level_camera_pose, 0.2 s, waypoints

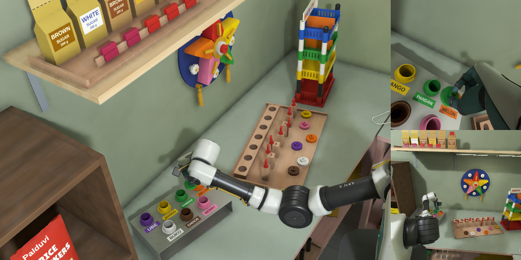R -135 1107 1040, 1 100 0, -59 1 81, 2, tips 15 36 124, 16 59 125, 7 45 63, -11 42 56, -22 42 51. Base. Camera 1250, -7 65 76, 99 10 0
R466777510501600500441501581002t500500500i500500500m500500500r500500500l500500500 B500500500

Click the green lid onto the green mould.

R458779508500600500438500578000t501513496i502488495l501499501
